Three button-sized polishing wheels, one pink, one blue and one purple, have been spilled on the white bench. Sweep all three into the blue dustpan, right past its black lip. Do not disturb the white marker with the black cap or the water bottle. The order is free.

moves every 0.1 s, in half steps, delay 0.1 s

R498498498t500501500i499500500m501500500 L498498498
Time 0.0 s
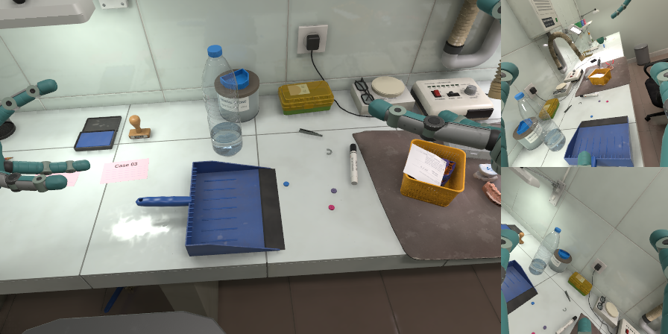C548 R552553326452507587587496548142t500418647i571541647m429541647e596613251 L432580334595507529530487405142t500582647i571459647m429459647e342627283

R498504504496498504500t500505500i496498500m504498500 L502500502502500504500
R499514516487494507500 L509506509505502512500
R497530532479490512500t500504500i496498500m504498500 L517514517510504519500
R498546546473490514500t500503500i497498500m503498500 L524522526512504523500
R498558552471490516500t500503500i497498500m503498500 L528530530512504523500
R498566552471490514500t500503500i497498500m503498500 L529534533512504523500
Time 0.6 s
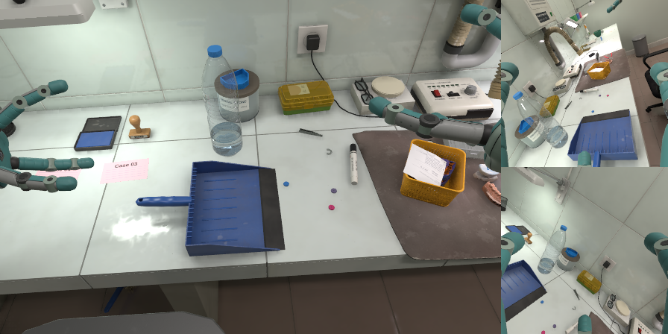C548 R552557330448512585585505552135t500424647i565538647m435538647e597612251 L434582336595513528529493405142t500582647i571459647m429459647e342624287

R498570548471490514500t500503500i497498500m503498500 L530536531512506523500
R498572546471490514500t500503500i497498500m503498500 L528536528512506525500
R498572544471492514500t500503500i497498500m503498500 L528538528512506525500
R496574544469492514500t500503500i497498500m503498500 L526540526510506525500
R497576542469494512500t500503500i497498500m503498500 L524542528510508523500
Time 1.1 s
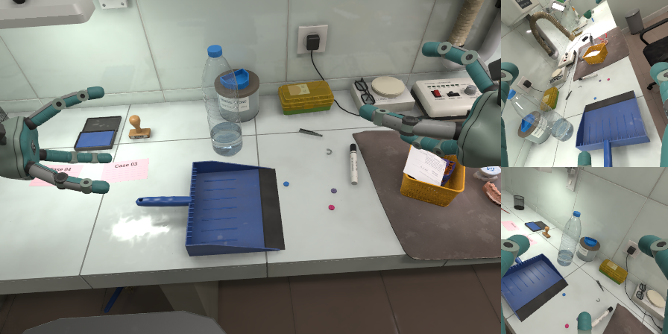C548 R551571340441523577580524555124t500429647i560535647m440535647e596612251 L440590343593527526526506403142t500582647i571459647m429459647e344619293

R497576540469494512500t500503500i497498500m503498500 L524542526510508523500
R497576538469494512500t500503500i497498500m503498500 L524544526512508523500
R497576536469494512500t500503500i497498500m503498500 L524544524512508523500
R497578534467494511500t500503500i497498500m503498500 L522544524510510525500
R499578532467496509500t500503500i497498500m503498500 L520544522510510523500
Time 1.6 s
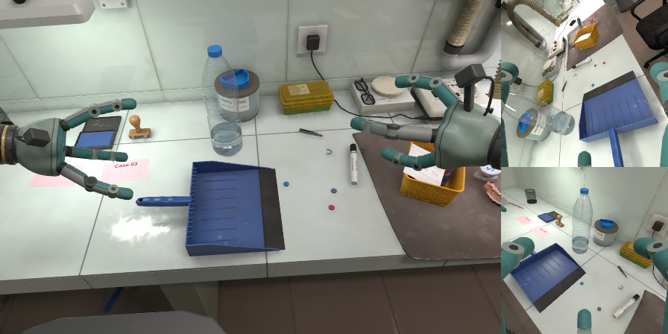C548 R551587348435533568575542551114t500434647i556532647m444532647e597611253 L445599349589539524519516403142t500582647i571459647m429459647e348616299

R499580532467496509500t500503500i497498500m503498500 L520546522510510523500
R498580530467496507500t500503500i497498500m503498500 L520548520510510523500
R498580530467498507500t500503500i497498500m503498500 L518548520510510523500
R498580528467498507500t500503500i496498500m504498500e493500538 L518548520510512523500
R498580526467498507500t500503500 L519548518508512523500
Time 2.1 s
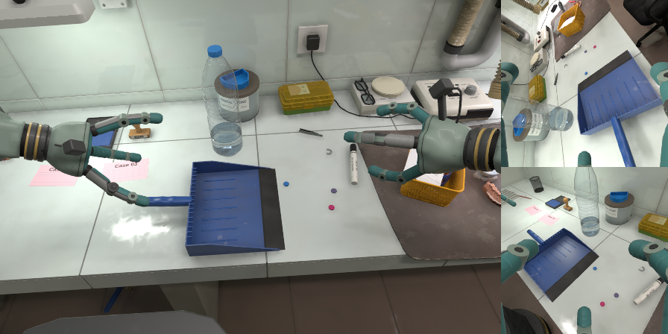C548 R551604355430543557570557543104t500439647i552529647m448529647e597608257 L450609353583551521509525404142t500582647i571459647m429459647e352613304

R498582526467498507500t500503500i496498500m504498500 L517550517508512523500
R496582524465498505500t500503500i496498500m504498500 L517550517508512523500
R496584522465500505500t500503500i496498500m504498500 L515552515508514523500
R496582520466500503500t500503500i496498500m504498500 L515552515508514523500e530494523
R498582520466500503500t500503500i496498500m504498500 L513552513508514523500
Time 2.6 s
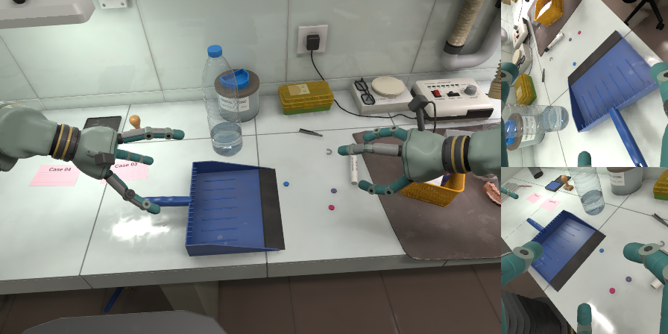C548 R550621360427551545567569529093t500443647i546527647m454527647e595609265 L453620357576563517496531405142t500582647i571459647m429459647e356610309

R499584518466500503500t500503500i496498500m504498500 L513552513508514521500
R499584518466502501500t500503500i496498500m504498500 L511554513508514521500
R497584514466502501500t500504500i496498500m504497500 L511552511508514521500
R497584514466502499500t500504500i496497500m504497500 L509554509506516523500
R497584512466502499500t500504500i496497500m504497500 L507554507506516523500
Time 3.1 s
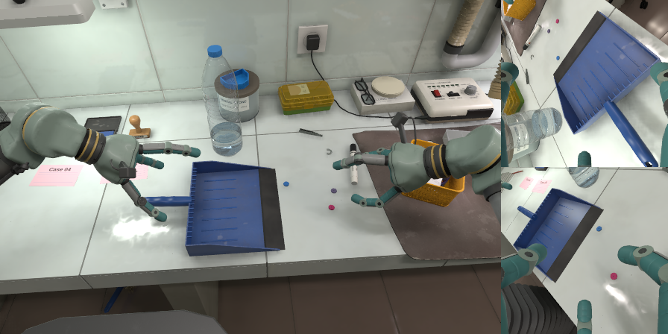C548 R551638364426559533565575512082t500448647i541524647m459524647e591612274 L456631360568572514482534408142t500582647i571459647m429459647e361609312

R497584510466502499500t500505500i496497500m505498500 L507556507506516523500
R497586508466502499500t500505500i495498500m505498500 L506556504506516521500
R498586506466502497500t500505500i495498500m505498500 L506556504504516520500
R498578504474502498500t500505500i495497500m505497500 L504550502505514516500
R498566502484502497500t500505500i495497500m505497500 L500542500
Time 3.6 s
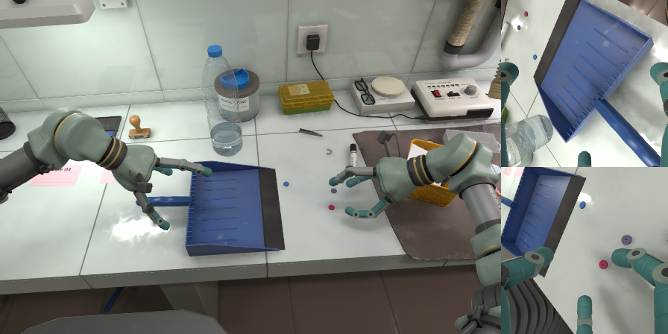C548 R550656366426565519565576493067t500455647i535520647m466520647e585615284 L457643361558581510467534412142t500582647i571459647m429459647e367607316

R498546498t500505500i495497500m505497500 L500530498
Rt500506500i495497500m505497500
Rt500506500i495497500m505497500
R498500498500500500500t500506500i495497500m505497500
Rt500506500i495497500m505497500 L498498498
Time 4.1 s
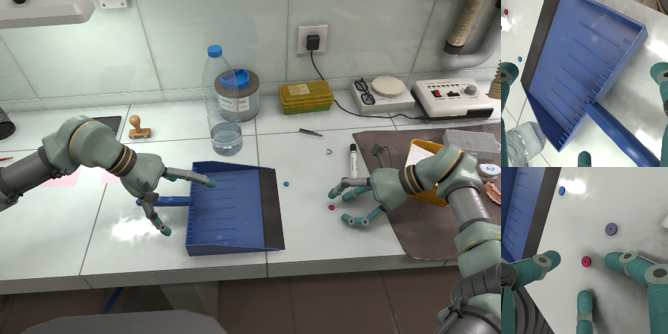C548 R550665366427567515566574487051t500464647i528516647m473516647e581617287 L458649362554584509462534414142t500582647i571459647m429459647e368608316

Rt500506500i495497500m505497500
Rt500506500i495497500m505497500
Rt500506500i495497500m505497500
Rt500506500i495497500m505497500
R496492496t500506500i495497500m505497500 L496496498
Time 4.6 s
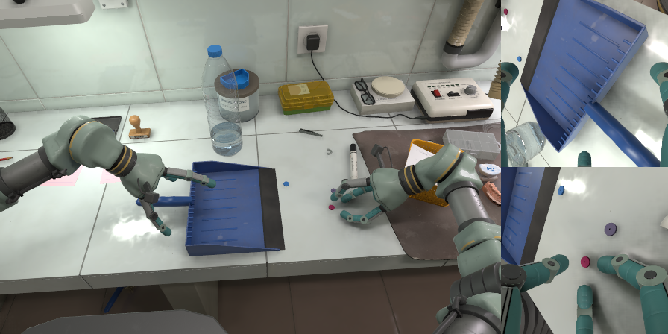C548 R550665366427567515566574487033t500473647i520512647m480512647e581617288 L458649362554584509462534414142t500582647i571459647m429459647e368608316

Rt500506500i495497500m505497500 L496494496
R496492496t500506500i495497500m505497500
R496494496t500506499i494497499m505497499
Rt500506499i494497499m505497499
Rt500505500m504497500
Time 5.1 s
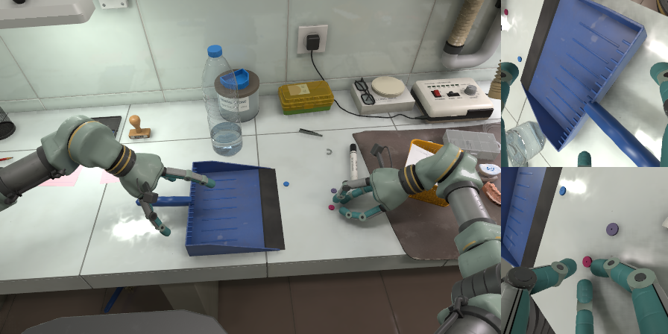C548 R550665366427567515566574487016t500483647i513508647m487508647e581617287 L457649361554584509462534414142t500582647i571459647m429459647e368608316

Rt500504500m503498500
Rt500504500i499499500
R498498498t500507496i491494495m510494494 L500506498
R496506500t500501500i500499500m501499499 L508532501
R494512502t500506497i491495495m509495495 L516558503e524522502
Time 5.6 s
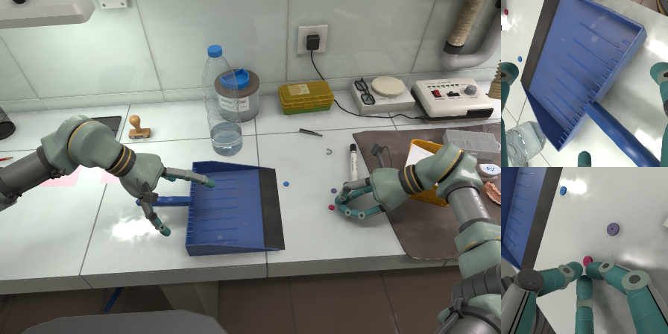C548 R550665366427567515566574487002t500490646i508504646m493504646e581617287 L457649362554584509462534414142t500582647i571459647m429459647e368608316

R494514502t500505498i493497496m507496496 L524564504
R496514500t500498501i502502501m498502501 L528550502
R498514498t500499502 L534528501
R498514496t500499501 L534512499
Rm499501501 L524502498
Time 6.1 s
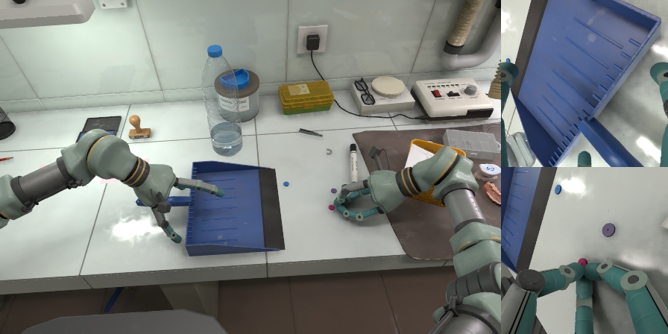C548 R550668366427567515566574487003t500490646i508504646m492504646e580618288 L462659362554584508462534414142t500582647i571459647m429459647e373612316

hold
R496504498i501502501
Ri501503502m498503502
Rm498504502
Ri501504502
R490500497m498505502
R484494499i502505502
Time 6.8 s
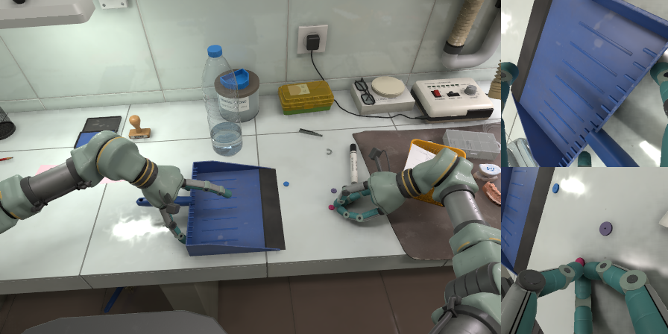C548 R550668366427567515565575487002t500490647i508503646m492503646e580619289 L465659362554584509462534414142t500582647i571459647m429459647e375613317

R466492499m498506502e490514501
R442492501i502505502
R418496501
R402498500
R396498498m498502501
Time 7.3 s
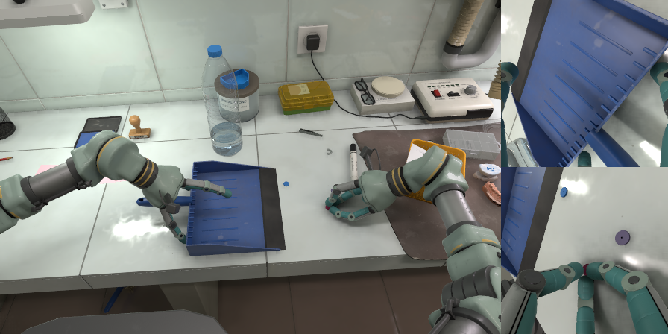C548 R543668367427567515566574487005t500490646i508506647m492507647e579621288 L465659363554584509462534414142t500582647i571459647m429459647e375612317

R392500497i501501501
R380502496m498501501
R366502493
R376500492m498500501e457542513
R402498492i502501500
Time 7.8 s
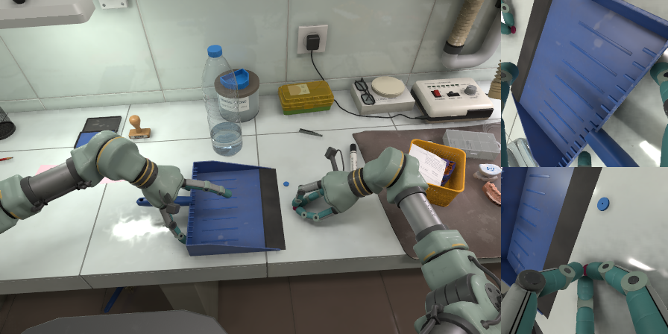C548 R522668367427567515566574487005t500490646i508506647m491506647e574627288 L465659362554584509462534414142t500582647i571459647m429459647e375612317

R420494493
R418492491
R426492494i499500500m500501501 Lt500498501m502499501
R434496493 Lm503499501
R432500492i499501501 Lt500498501
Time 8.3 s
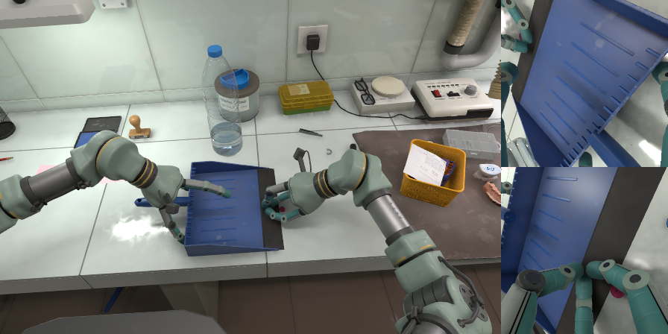C548 R506666366427567515566574487005t500490646i510505646m491504646e569632290 L465659362554584509462533414142t500583646i571459647m427460646e375612317

R422500494 Lt500498501m503499501
R432486494m500500499
R458472497 Lt500499500
R484468497
R498474498i500499499 Lt500501500
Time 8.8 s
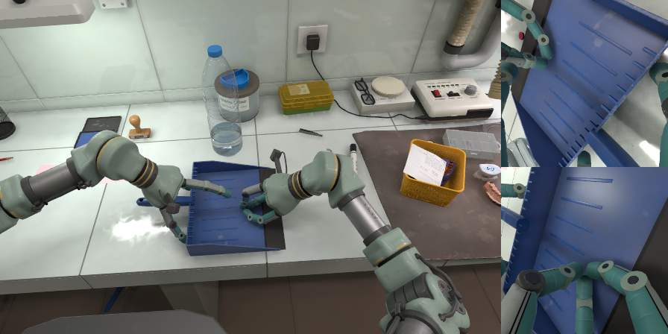C548 R493666365427567515566574487004t500490646i509506647m491505647e564634292 L465659363554584509462534414142t500581647i571459647m429459647e375612317

Lt500501500m500500499
hold
Lm499500500
Lm499500500
R506494498
R530482498
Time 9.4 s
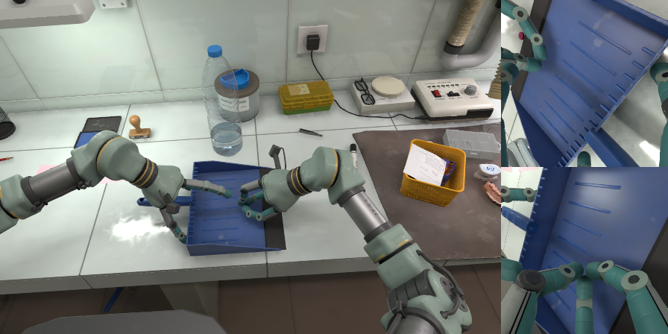C548 R493663365427567515566574487004t500490646i508505646m491505646e565633293 L465659363554584509462534414142t500582647i571459647m429458647e375613317

R560472501
R594470502e541468489
R618480504e545466484
R632500503e544468481
R630518503e536472483
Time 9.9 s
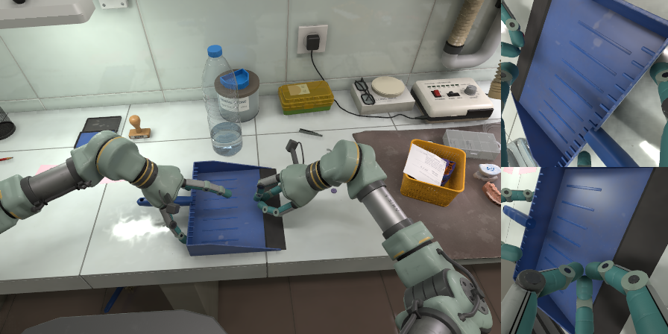C548 R505659366427567515566574487004t500490646i508505646m491505646e570629291 L465659362554584509462534414142t500582647i571459647m429459647e375613317

R614532501
R590536501
R554528500
R526514500
hold
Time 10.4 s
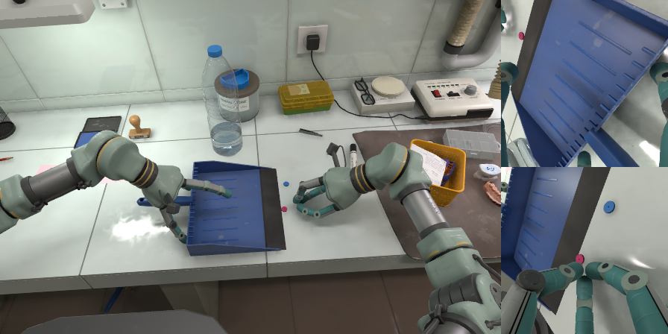C548 R526665367427567515565575487004t500490646i508505646m491505646e576625287 L465659363554584509462534414142t500582647i571459647m429459647e375612317

hold
hold
R496504498
R494510498
R488514497
R476512496
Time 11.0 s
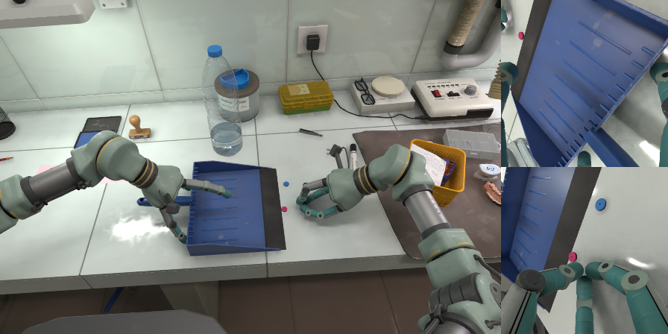C548 R527666367427567515566574487004t500490646i508505646m491505646e576625288 L465659362554584509462534414142t500582647i571459647m429459647e375612317

R440508495
R404504492
R398498492
R414494493
R422490492 Lt500499500
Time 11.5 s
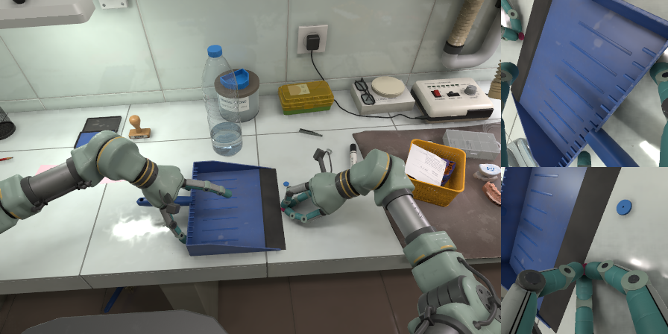C548 R517668367427567515566574487005t500490646i510505646m491505646e573629288 L465659362554584509462533414142t500583647i571459647m428459646e375612317

R420490493m501500500e466524517
R430492494 Lt500498500m502499501
R438496495 Lm503499501
R434500495i500502501m499502502
R426498494 Lt500498501
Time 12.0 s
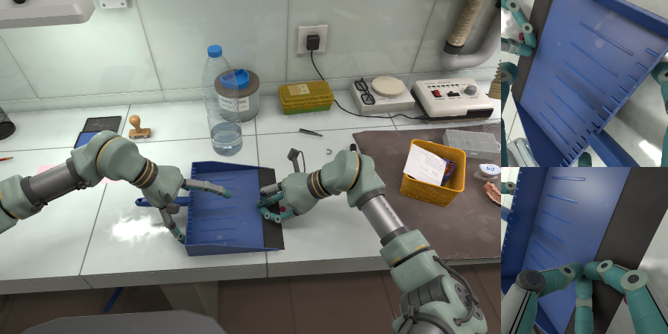C548 R503667366427567515566574487003t500490646i508503646m492504646e568633290 L465659362554584509462534414142t500582646i571459647m428459646e375613317

R440482495 Lt500500501
R466470495m499501500
R490468497 Lm502501500
Lm501501500
Ri500499500 Lt500500499m499500500
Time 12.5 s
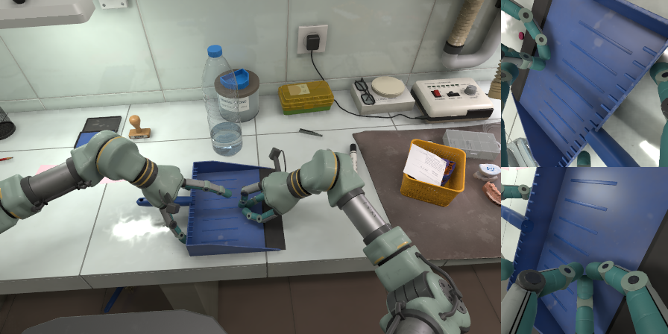C548 R493664365427567515566574487004t500490646i508506647m492505647e565634292 L465659363554584509462534414142t500582647i571459647m430459647e375613317

Lm499500500
hold
hold
R524484500
R552472502
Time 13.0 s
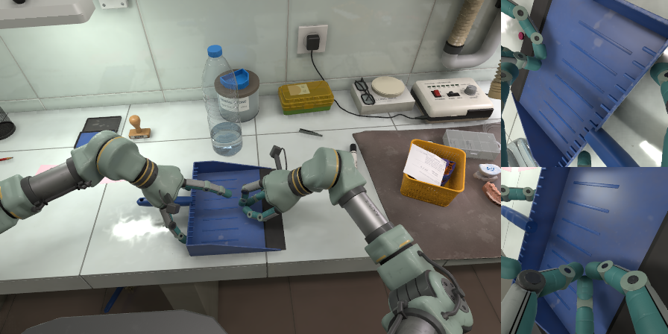C548 R493663365427567515566574487004t500490646i508505647m491506647e565634293 L465659363554584509462534414142t500582646i571459647m429459647e375613317

R590468503
R614476503e545464486
R628494504e542468481
R632512505
R616530503
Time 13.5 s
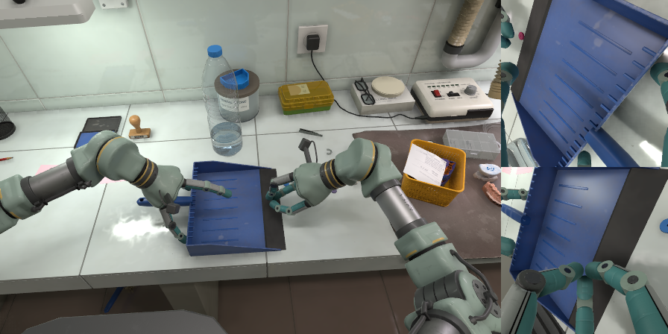C548 R512659366427567515566574487004t500490646i508505647m491506647e572628290 L465659362554584509462534414142t500582646i571459647m429459647e375613317

R596538504
R558536501
R528530500
R506522498
R498518498
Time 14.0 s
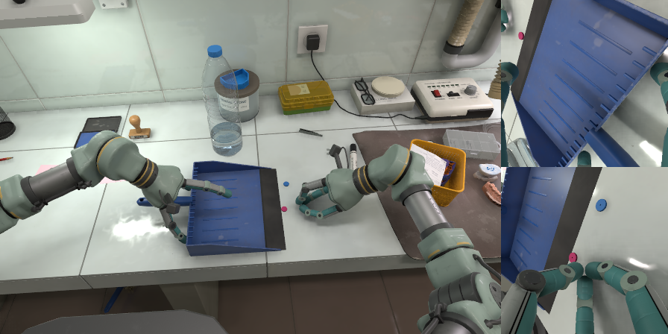C548 R527666367427567515565575487004t500490646i508505647m491506647e576625288 L465659363554584509462534414142t500582646i571459647m429459647e375613317

R496510498
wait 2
Ri500501500
Ri500502500
hold
R494500498i501503500
R488498497m500502501
R460500497i501503501m499503501
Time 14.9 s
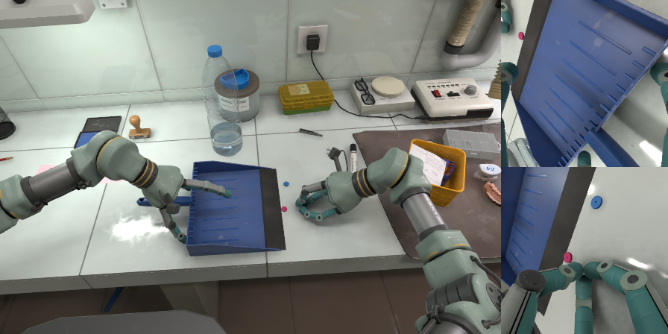C548 R527668367427567515566574487003t500490646i508504646m492504646e575626288 L465659362554584509462534414142t500582646i571459647m429459647e375613317

R418500493
R394500493
R404498492m498503502
R418494493i501503502e469526512
R424490494e469522514
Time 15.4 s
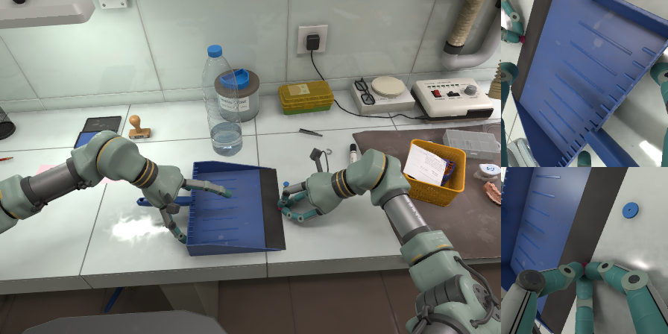C548 R515668367427567515566574487003t500490646i508505646m492504646e572629289 L465659362554584509462534414142t500582646i571459647m429459647e375613317

R424490492e467524515 Lt500500501
R432496492
R432500492m497503502 Lt500499501
R422504494i502503501 Lm501499500
R426496494
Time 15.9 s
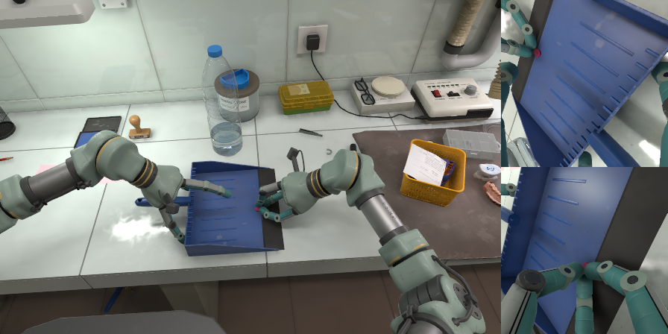C548 R502666366427567515566574487003t500490646i508504646m492505647e567633291 L465659362554584509462534414142t500583647i571459647m428460646e375612317

R452478496
R478470496 Lt500499500
R496472498i500499500m500501500 Lm501499500
Rm501498499
Lm500500501
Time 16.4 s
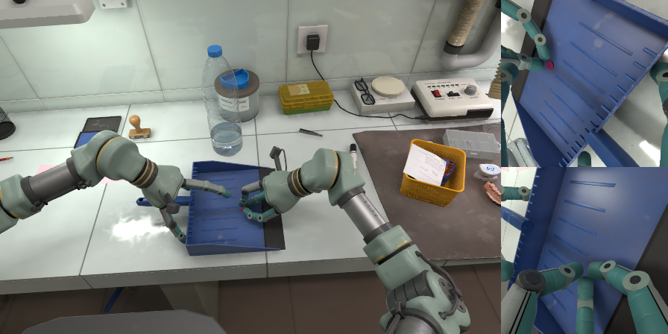C548 R493664366427567515566574487007t500490646i510507647m490507648e564634293 L465659363554584509462534414142t500582647i571459647m429459646e375613317

Rm501498499 Lm500501500
Lm500501500
R500496500
R515486509
R536476521
R563470537
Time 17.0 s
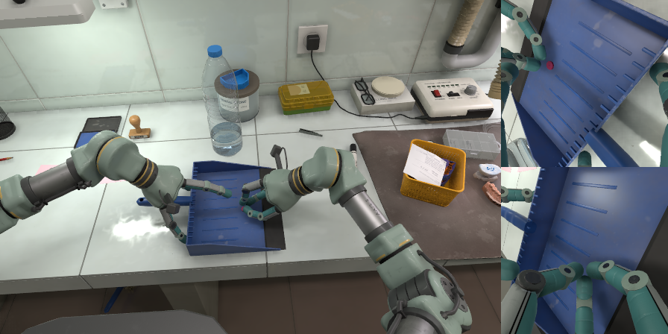C548 R494663366427567515566574487005t500490646i509506647m491505647e565633293 L465659363554584509462534414142t500581647i571459647m429459647e375613317

R582474551
R594484558
R599494562
R599508562
R597520560
